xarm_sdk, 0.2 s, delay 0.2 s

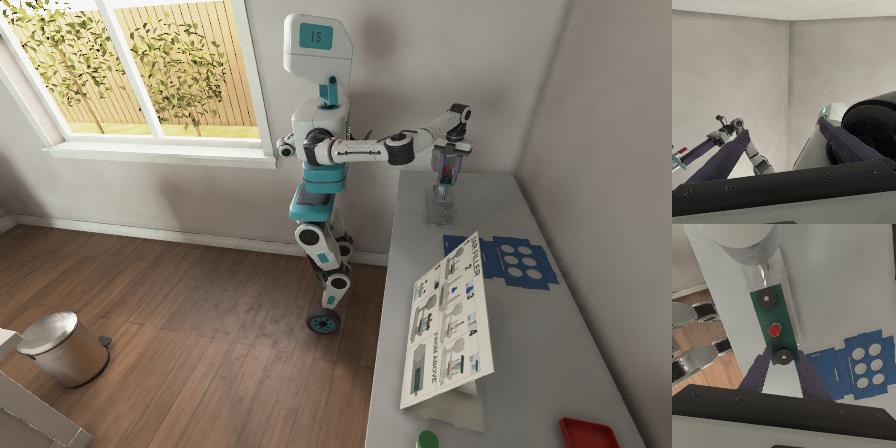R 550 -147 213, 0 0 -100, 86 -51 0, 44. L 179 188 328, 44 -46 77, -79 22 58, 128. Base. Camera 251 -1270 823, -12 79 -60, 99 10 -6
right.set_servo_cartesian([550.3, -146.7, 212.8, 180.0, -0.3, 59.1])
right.set_gripper_position(292)
left.set_servo_cartesian([178.9, 188.4, 328.1, 36.8, -15.5, 62.9])
left.set_gripper_position(850)
base.move(0.0, 0.0, 0.0)

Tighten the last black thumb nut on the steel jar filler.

right.set_servo_cartesian([550.2, -146.7, 212.9, 179.9, -0.3, 58.0])
right.set_gripper_position(0)
